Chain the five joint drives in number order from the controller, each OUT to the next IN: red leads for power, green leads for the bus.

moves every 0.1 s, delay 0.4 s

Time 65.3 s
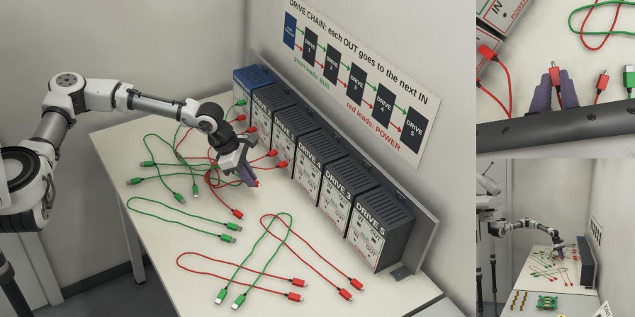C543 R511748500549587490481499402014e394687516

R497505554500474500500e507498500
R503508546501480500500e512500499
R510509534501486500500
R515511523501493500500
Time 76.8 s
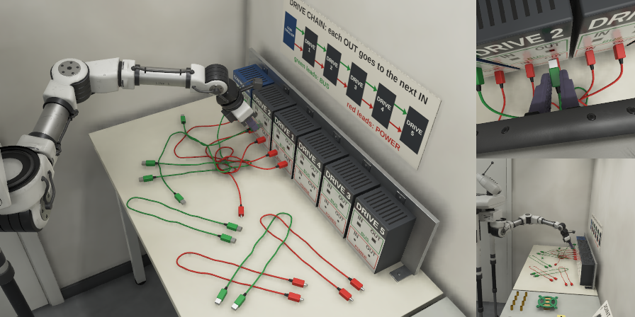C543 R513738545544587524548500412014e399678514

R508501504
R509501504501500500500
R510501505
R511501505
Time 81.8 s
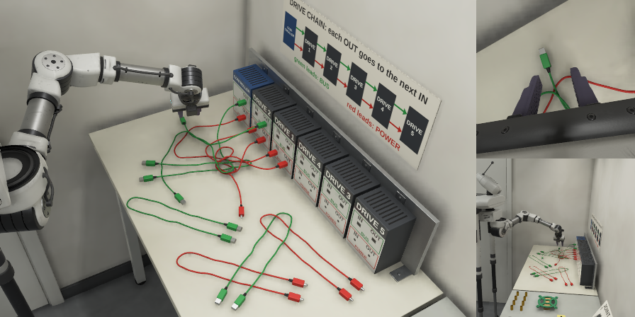C543 R462749574489587549597500523044e388672514

hold
R499503503500500500483
R498507507
R496512510
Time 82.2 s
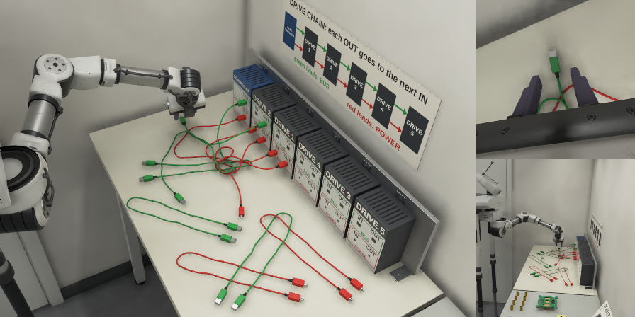C543 R457753576484587547594500533044e388674514

R496514511500501500500
R496514510
R497513507
R499510504
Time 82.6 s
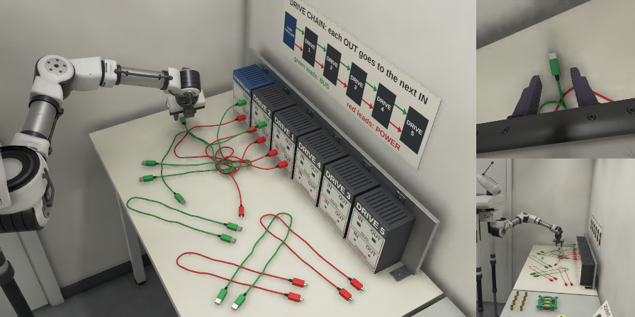C543 R457754577484587547594500533044e388675515

R500507502
R500504501
hold
hold
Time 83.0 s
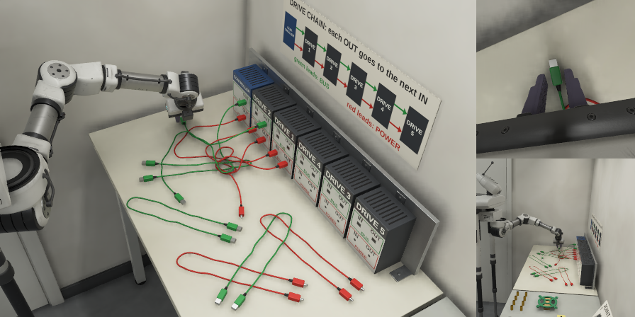C543 R455760581484587547595500532027e389680515

hold
R500499500500500500473
hold
R500500500
Re502498500
hold
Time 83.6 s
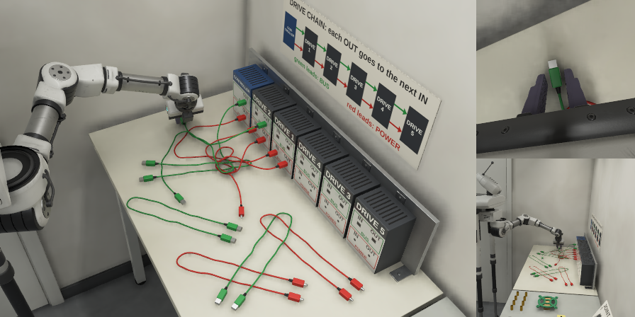C543 R455761582484587547595500532027e389681515

hold
R500496500
R500489500
R503478497500502500500
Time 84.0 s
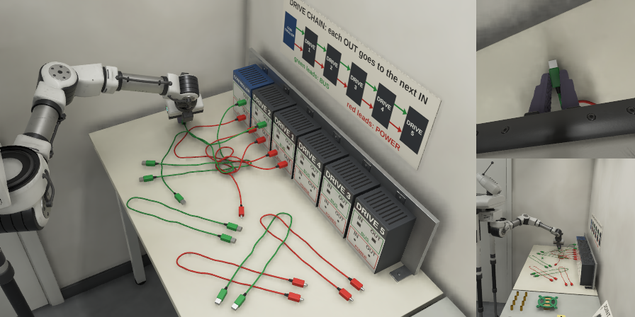C543 R455761582484587547595500532014e389681515

R509468491500506500500e497479496
R516464484500511500500
R524465476500517500500
R530472469500521501500
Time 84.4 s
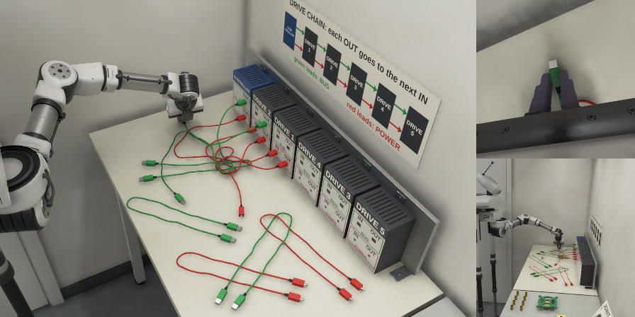C543 R455760582484587547595500532014e389679515

R535480464500525500500e497483495
R538487462500527500500
R539491460500528500500
R540492460500528500500e503497499
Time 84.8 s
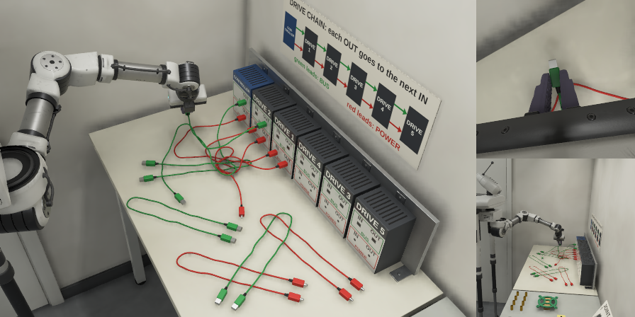C543 R460748577489587549598500522014e387671513

R541493459500529500500e506497499
R541492459500529500500e508499500
R540493459500528500500e509502501
R539493460500528499500e511503501
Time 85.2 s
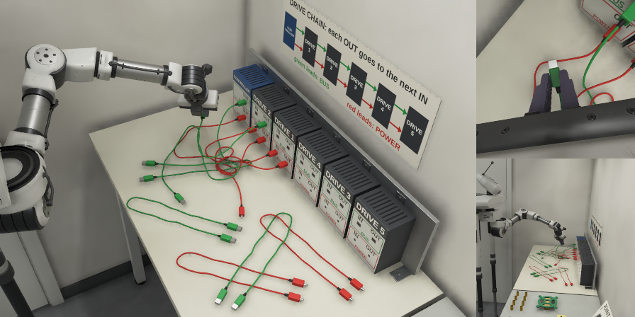C543 R476740561508587549598500483014e386666512

R540493460500528499500e513504501
R539493462500527500500e516506501
R538495466500525500500e520508501
R535499476500520500500
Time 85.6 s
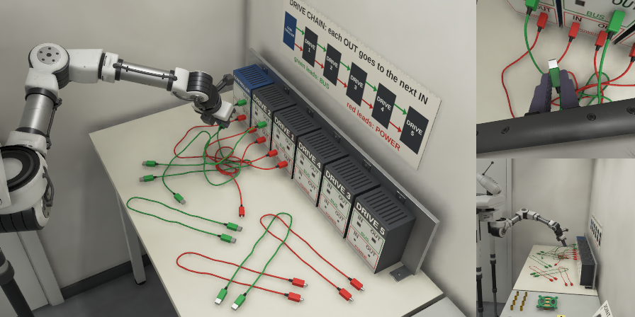C543 R492737545527587542584501446014e390666512

R531504489500513499500
R526508499500507499500
R520509505
R513506506500500500500
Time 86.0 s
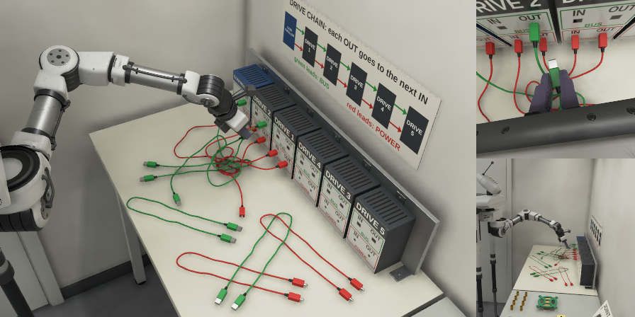C543 R508735530540587529558500419014e396668512

hold
hold
hold
hold
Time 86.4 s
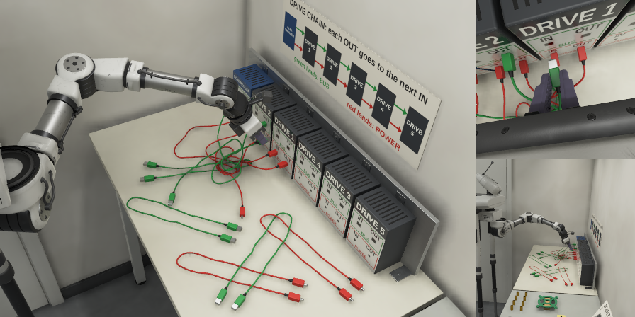C543 R518737528544587524547500412014e404673513

hold
R500500500
hold
hold
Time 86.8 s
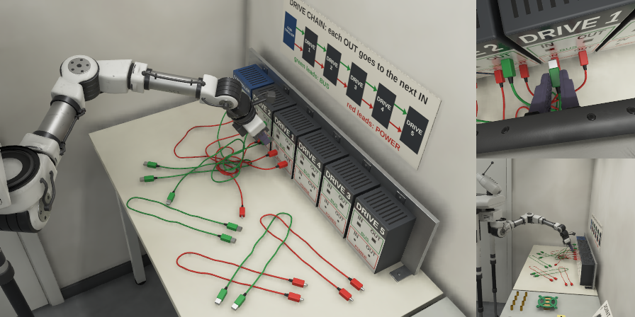C543 R521738529544587524547500412014e406674513

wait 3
R505500502500500501500
R509500504500500502500
R511500505e513500497
R508500505e510500498
R507499504501500500500e507500498
R507500504e507500498
R508501504e507501498
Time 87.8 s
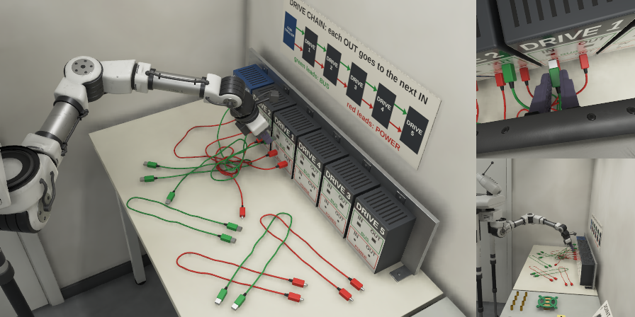C543 R523738530543587524547501412014e408675512

R509501504
R509501504
R510501505
R509501504
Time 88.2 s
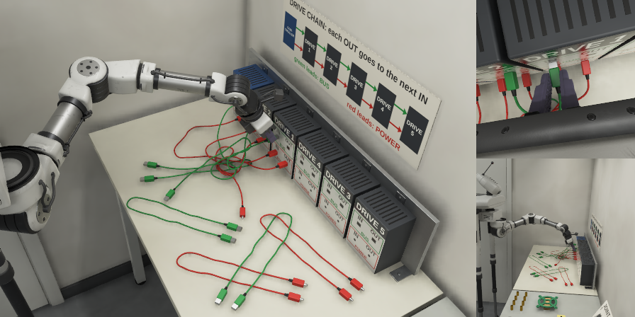C543 R526738532542588524547502412014e412675512

hold
hold
R503501501
R499501499
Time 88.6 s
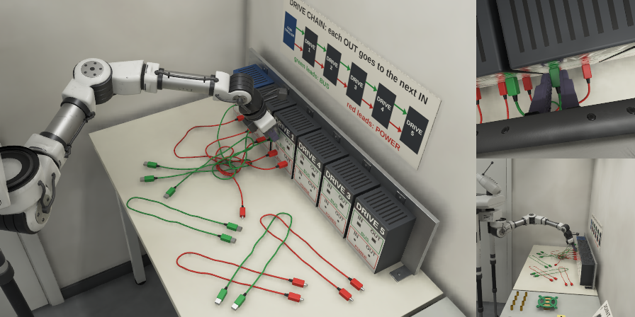C543 R527738533541588524547502412014e414675511

R498500499
hold
R499500499
hold
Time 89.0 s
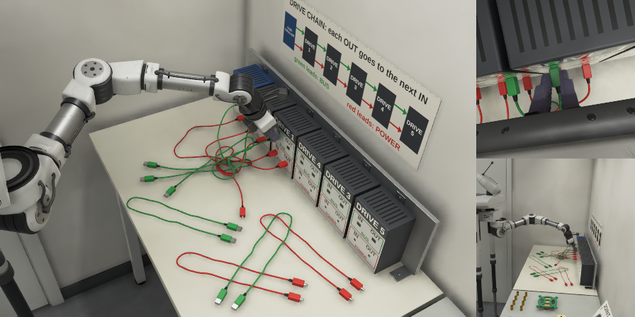C543 R527738533541588524547502412014e414675511

hold
hold
R500500499
R500500500499500500513
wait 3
R500500500
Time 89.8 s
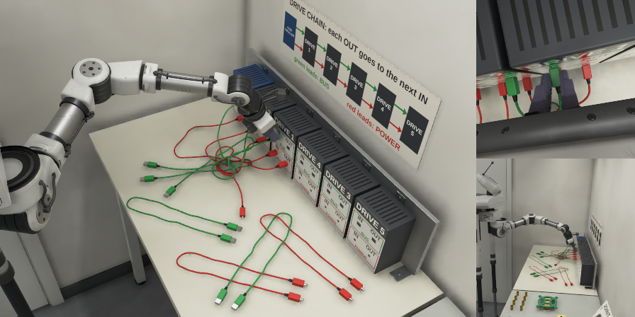C543 R527738533543587525547502412014e413675511

hold
hold
hold
R496494498
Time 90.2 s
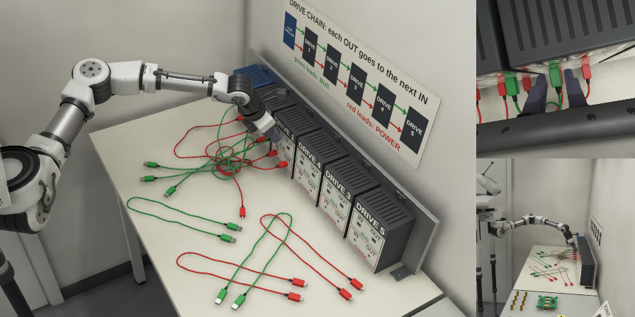C543 R527738533543587524547501412027e413676512

R491487496500499500500
R482483494500494500500e485483500
R474486493500488501500e483477498
R465495495499478502500e484477497
R459503497498469502517e484490500
R456508498497462501500e488496501
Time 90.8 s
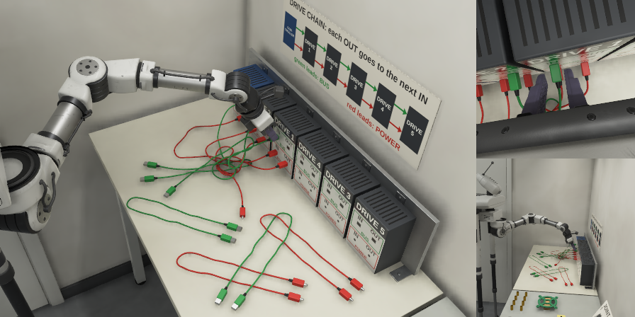C543 R525736532543587524548501412027e411674512

R454511498497460501500
R453511499497459502500e491505503
R453511499497459502500e492510504
R453512499497459501500e492507503
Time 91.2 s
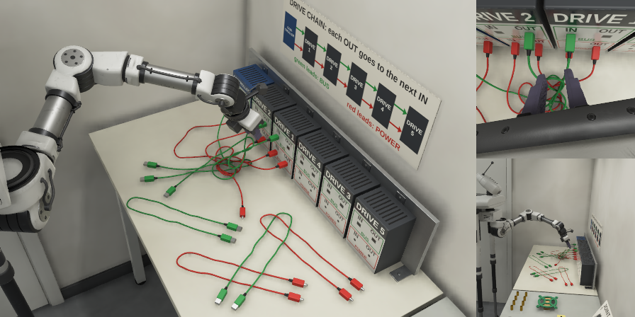C543 R510733530531588536575501433027e404667511

R453512499497460501500e492501501
R453511499497459500500e489502502
R453511499497459500500e488503502
R453511499497459500500e485503502
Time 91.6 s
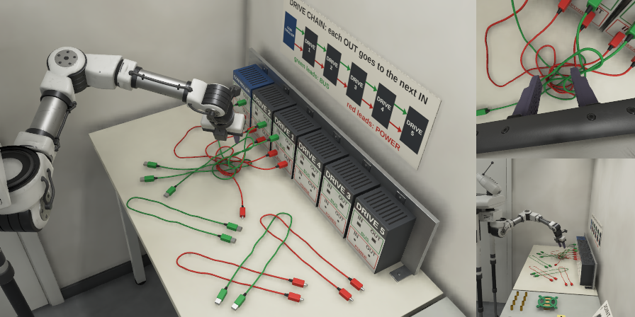C543 R494736529510590543597500477044e400668512

R453511499497460499500e481504502
R454511498498460499500e477506502
R454512499498460499500e475504501
R457515499498462499500e476500499
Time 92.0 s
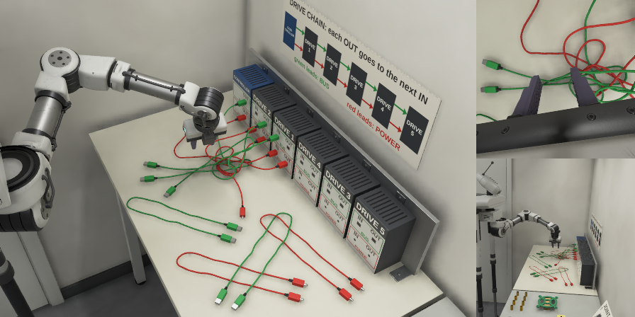C543 R473741528484591538592500539044e395669513

R460517500499465498500e475501499
R469519499499473499500e479506500
R478518500499481499500
R489511499499490500500
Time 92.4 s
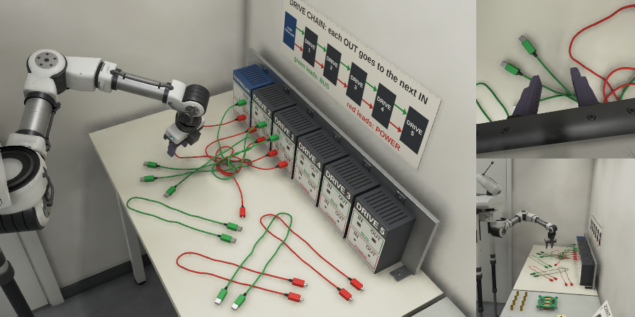C543 R454746527469592522558500582044e386671513

R496504500
R500500500500500500500
hold
hold
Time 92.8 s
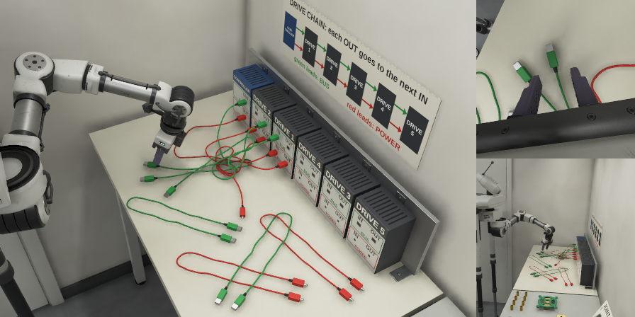C543 R443753527465593509526500596044e378672513

R497503501500500500483
R494507502
R490512503500499500500
R490513503
R491513502
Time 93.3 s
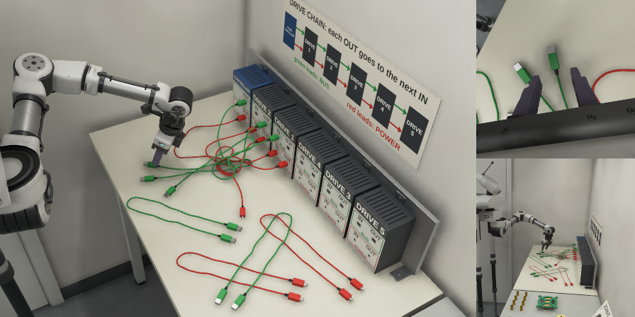C543 R442753527465593509525500597044e377673513

R494512501
R496510501
R498507501
hold
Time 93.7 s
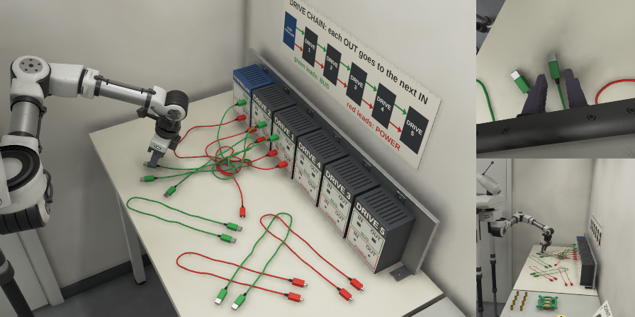C543 R439757527465593509524500597027e375675513

R499501500
hold
R500500500
hold
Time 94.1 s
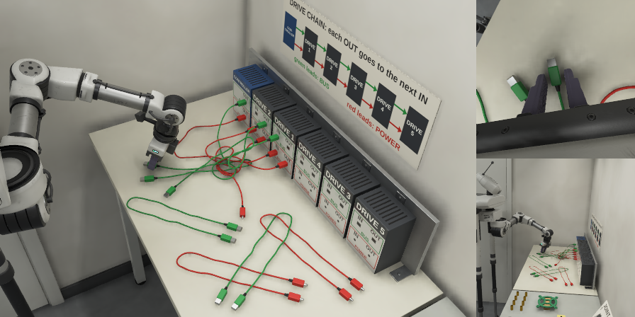C543 R437761528465593509525500597027e373677513

R500500500500500500473
hold
R500500500
hold
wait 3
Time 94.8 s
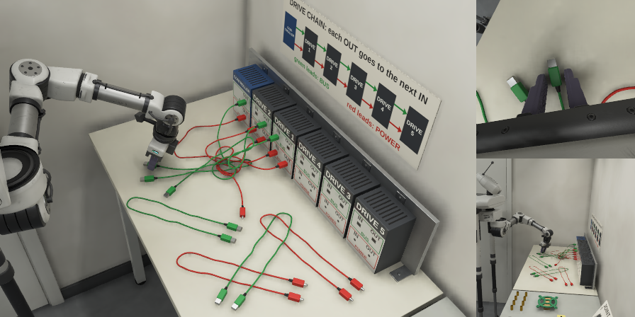C543 R437761528465593509525500597027e373678513

hold
R500496500
R501487500
R503475502500504500500e500483496
R508464503500509500500
R515461505500517500500
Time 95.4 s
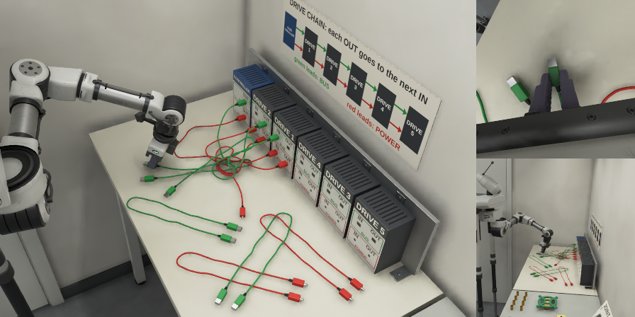C543 R437761528465593509525500597014e373678513

R523464508501525500500
R529474512501533500500e514486498
R534484514501538500500e515492500
R536492514500541500500e513498501
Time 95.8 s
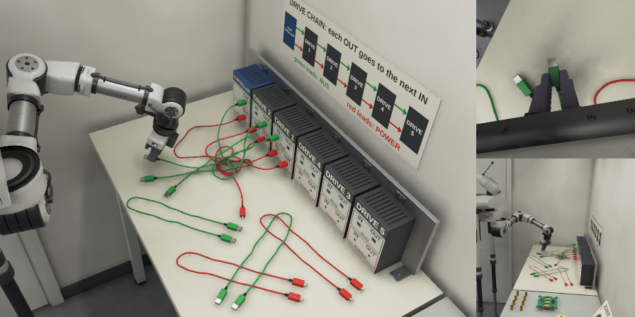C543 R438753529465593511530500595014e373672512

R537494514500542500500e510502502
R537494514501542500500e508503502
R537494514501541500500e506504502
R537495514501542499500e504506502
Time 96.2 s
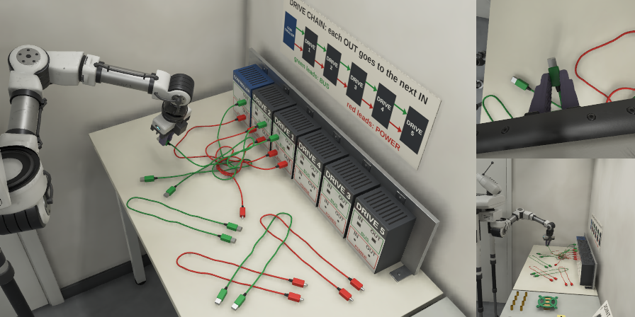C543 R449741533473593524566500575014e378667511

R537494515501542499500e503507502
R537493515501542499500e503510503
R537493515501541500500e507513504
R536494514501542500500e508514504
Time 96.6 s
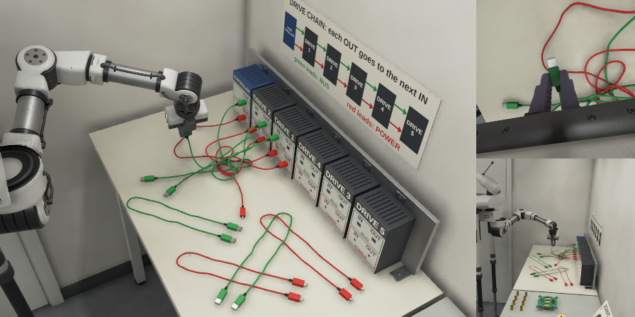C543 R464739539490593535596501527014e382668512

R536494514501542500500e511515504
R536495514500540499500e515517504
R536496515500538500500e520518503
R534500514501531500500e524517502
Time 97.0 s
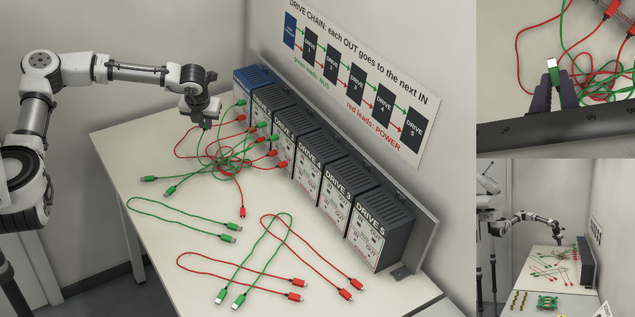C543 R477737544509593535597500476014e384672513

R531505514501521500500e529516501
R526508512501511499500e526513500
R521509510e523510499
R513507507501501500500e516506499
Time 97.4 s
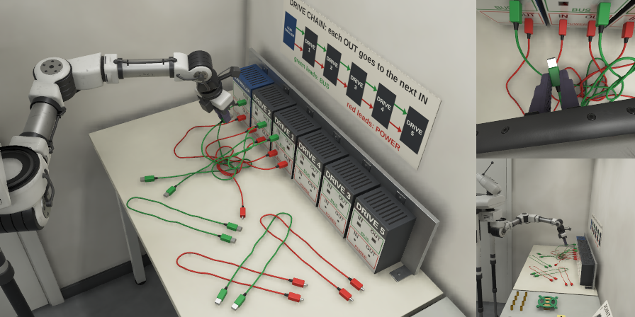C543 R493735551528593523564500424014e390678515

Re507501499
hold
hold
R500500500
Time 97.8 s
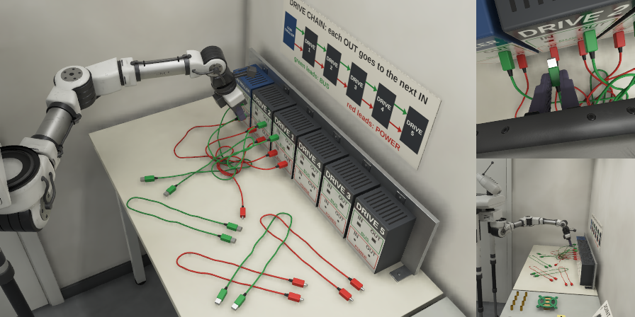C543 R504738556532593517548500412014e401684515

R501500500
R505499501499500501500
R508499502499501502500
R510499503
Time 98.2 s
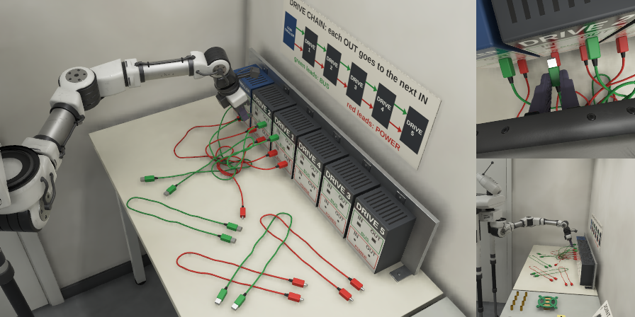C543 R506738557532593518548500412014e403684515

R508500504500500501500
R507500504
R507500504
R508500503
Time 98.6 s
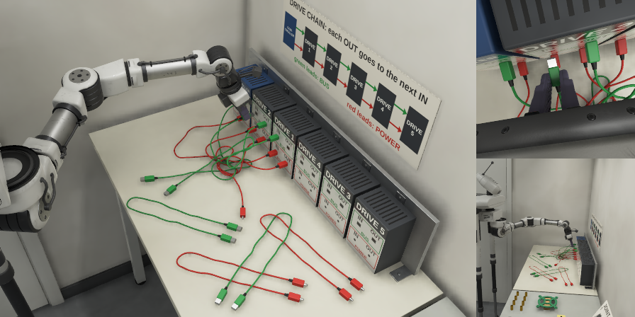C543 R507738557531593517547500412014e406684515

R509500504
R509501504
R510501505501500499500
R508501504
